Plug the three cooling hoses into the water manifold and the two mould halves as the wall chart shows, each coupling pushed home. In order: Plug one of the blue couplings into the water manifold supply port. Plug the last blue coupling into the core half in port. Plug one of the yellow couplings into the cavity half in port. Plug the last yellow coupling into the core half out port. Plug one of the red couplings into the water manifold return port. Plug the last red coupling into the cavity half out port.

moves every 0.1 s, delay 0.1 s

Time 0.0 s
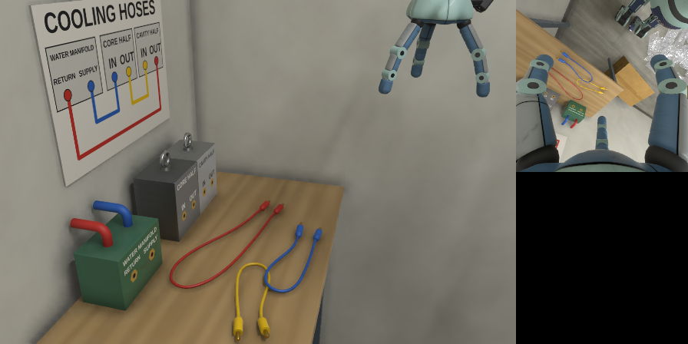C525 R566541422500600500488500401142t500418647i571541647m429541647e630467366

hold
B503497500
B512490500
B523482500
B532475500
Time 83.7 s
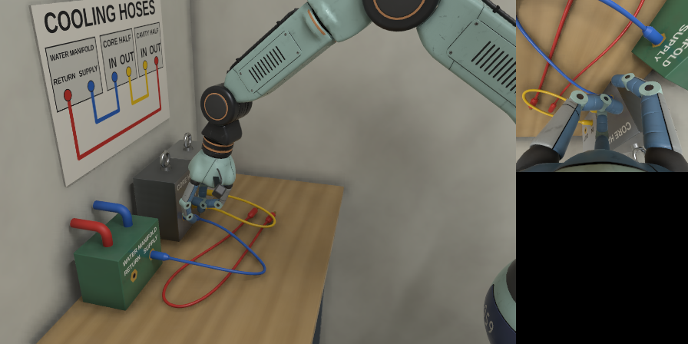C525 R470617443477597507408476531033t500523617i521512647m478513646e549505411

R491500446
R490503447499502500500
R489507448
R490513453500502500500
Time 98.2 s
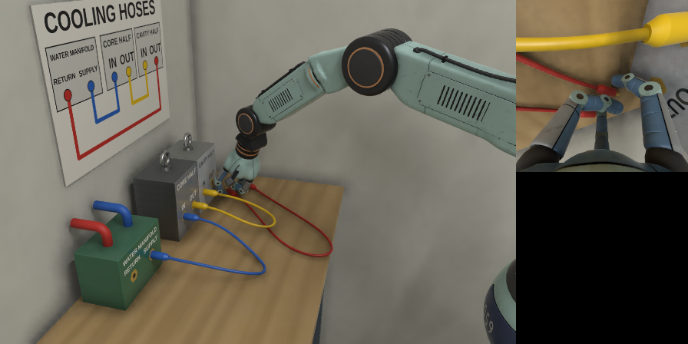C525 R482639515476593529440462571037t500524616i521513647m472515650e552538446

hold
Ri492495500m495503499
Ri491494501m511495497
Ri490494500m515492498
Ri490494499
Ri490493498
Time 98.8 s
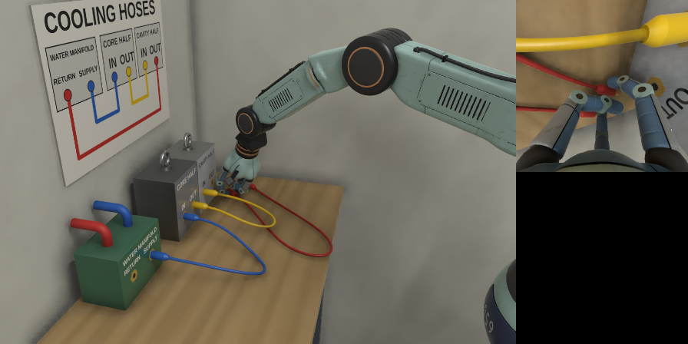C525 R482639515475593529440462571024t500523616i513509648m481510649e552537445

Ri490492498
Ri488491495m504498499
Ri486490492
Ri487490491
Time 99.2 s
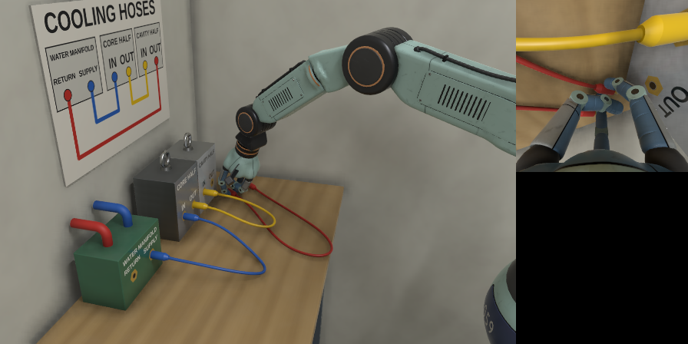C525 R482638515475592529440462570020t500524616i509505649m482508650e552537445

Ri490493492
Ri493498494
Ri495505496
Ri497513499
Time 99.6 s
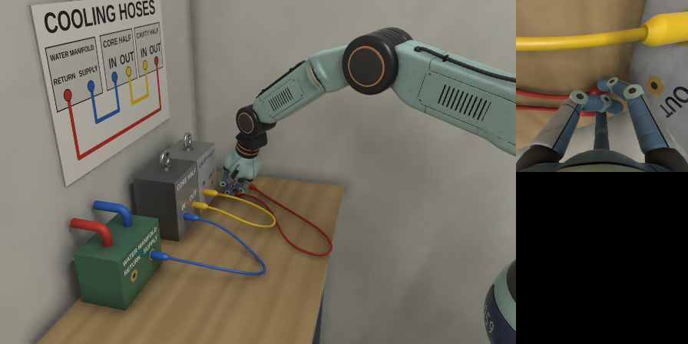C525 R482638515475592529440462570017t500523616i506498644m482509650e552537445

Ri499518501
Ri504514501m499501500
Ri509504499m497501500
Ri515494498m496502500
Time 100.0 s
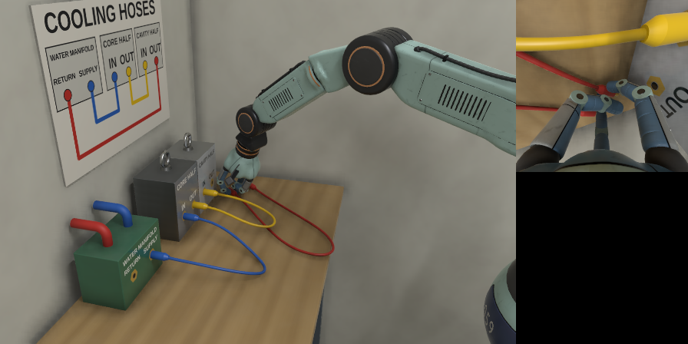C525 R482639515476593529440462570024t500524616i510513646m482509650e552537445

Ri515493498m495503501
Ri509499500m494503502
Ri502502501m493503503
Rm494502503
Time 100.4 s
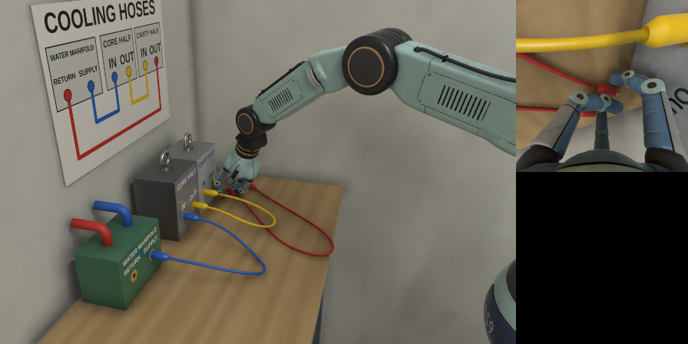C525 R482639515476593529440462570032t500523616i525508644m480511649e552537445

Ri498501501m496500503
Rm499497502
Ri499500500m501496500
Rm502494498
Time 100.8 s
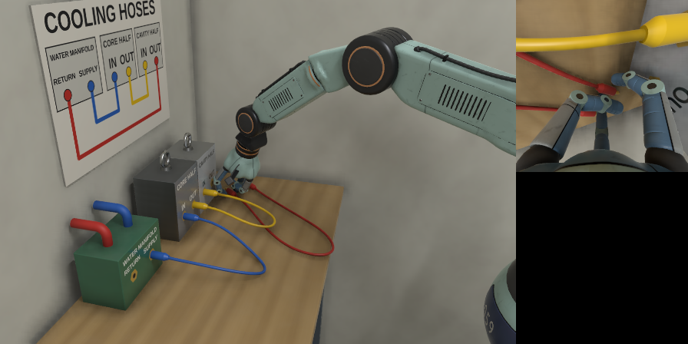C525 R482638515475592529440462570033t500524616i524510645m478512652e552537445

Rm503494496
Rm503494496
Rm503494496
Rm502495497
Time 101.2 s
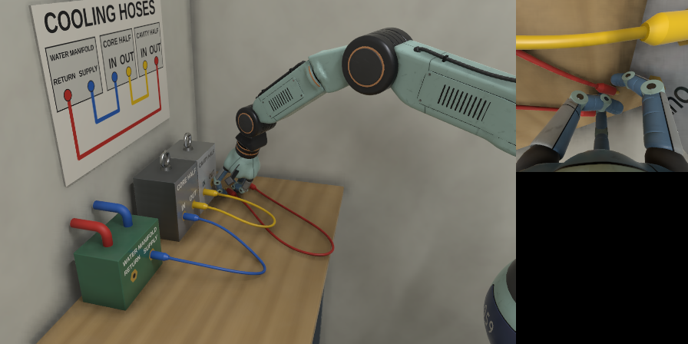C525 R482639515476592529440462570030t500524616i523510645m481508648e552537445

Rm501498500
R501502500499501500500m499502503
Rm499505504
R500503500m498507504
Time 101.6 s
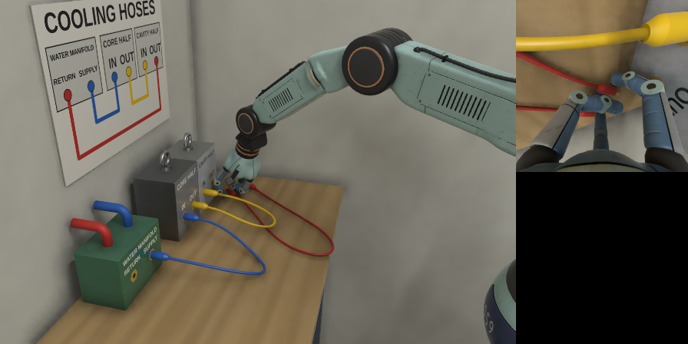C525 R482639515476593529441462571028t500523616i523510645m483507648e552537445

Rm495509504
Rm491510504
Rm487508504
Rm485504502
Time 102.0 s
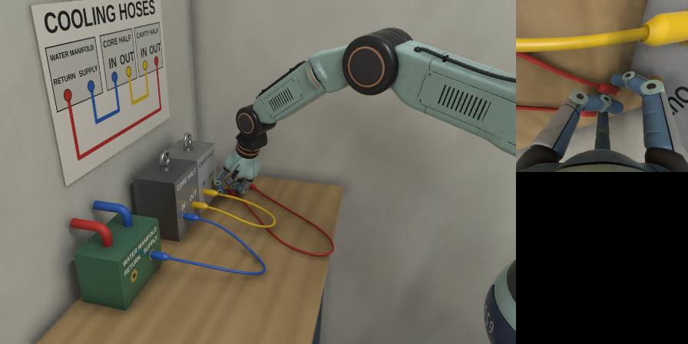C525 R482639515476593529441462571032t500524616i523510645m482515651e552537445

Rm486497500
Ri490497502m488500498
Rm516486495
Ri490497501m516488495
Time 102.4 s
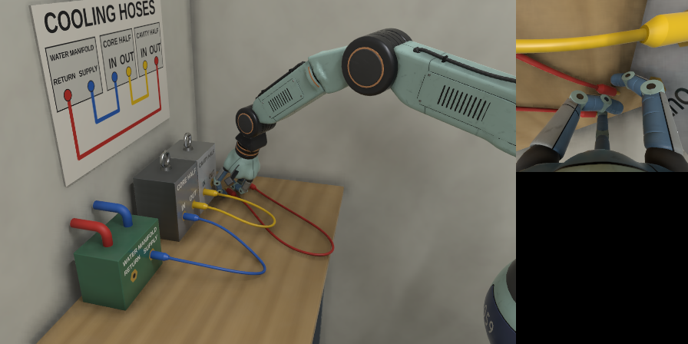C525 R482639515476593529441462571038t500523616i522510646m471517651e552538445

Ri490496501
Ri491496499m515489494
Ri492496499m513490495
Ri490494497
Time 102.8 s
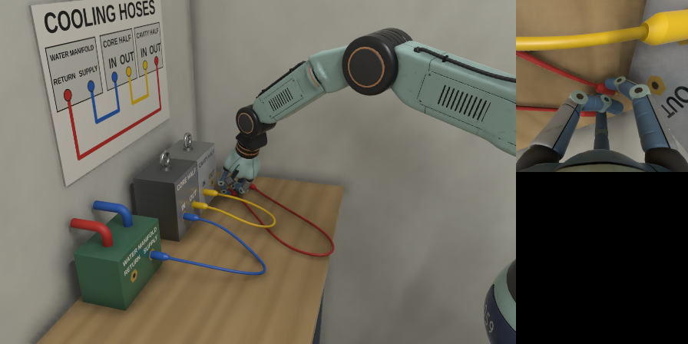C525 R482639515475593529441462571020t500524616i512507648m484506648e552537446

Ri487493494
Ri484493492
Ri483493490m512495495
Ri482494490
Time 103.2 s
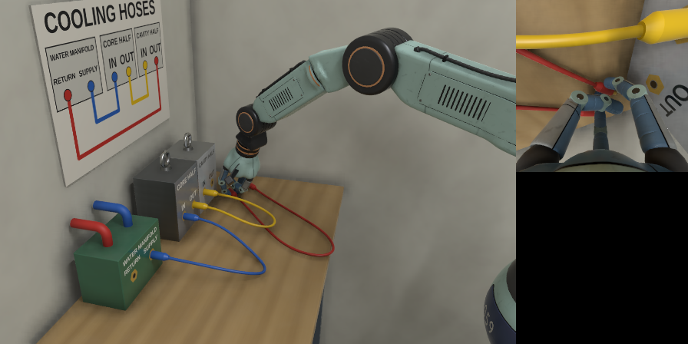C525 R482638515475592529441462571018t500523616i511505648m485504648e552537446

Ri482496490
Ri481498490
R502504499i481500490
R505501499i480501490
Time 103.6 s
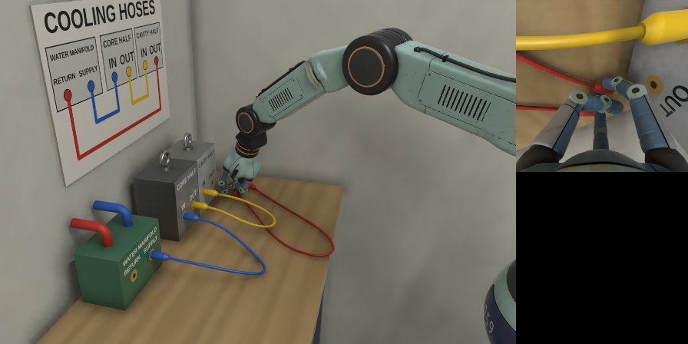C525 R482638515475593529441462571018t500524616i510503647m484505648e552537445

R510496499499499500500
R519487498499496500500
R526478496500494500500i501501501
R530474492500492500500i505500502
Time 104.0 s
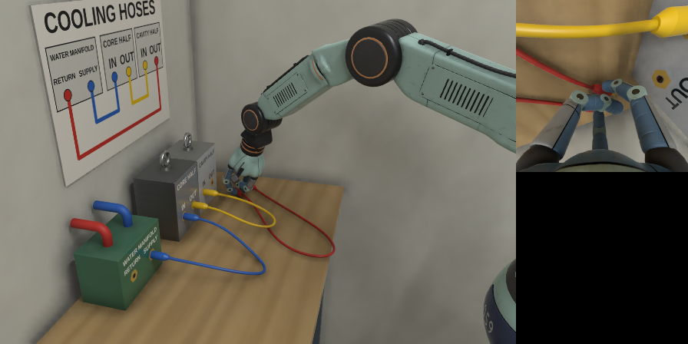C525 R486636515475593528439463570018t500523616i506505645m480502650e554532445

R530475487500490500500i506499503
R526479482499487500500i500498500
R522483477499485499500i491497497
R516486471499484499500i489497495m504500498
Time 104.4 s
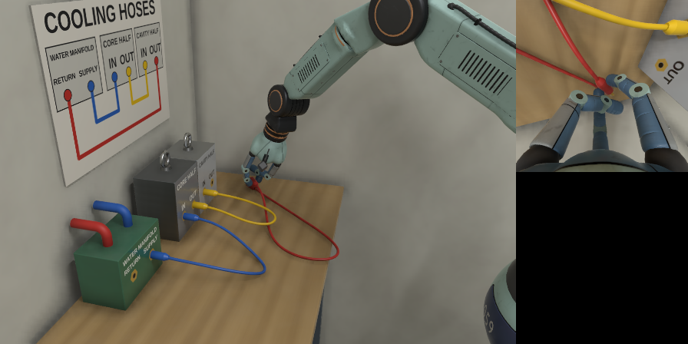C525 R499626509470592524429462560018t500524616i517506650m491500646e562514442

R512488467499483500500
R506490463500484500500
R502491461500485500500
R496492459499487499500
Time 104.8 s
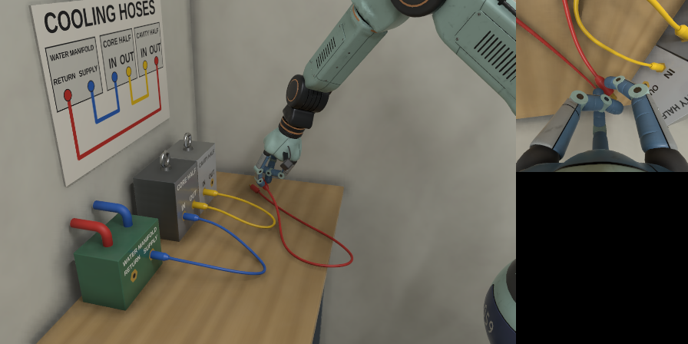C525 R504620495466592517417462541016t500524616i513505648m489499646e566503436

R492491458499489499500
R490492458499491500500
R488493457499492500500
R487494456499492500500
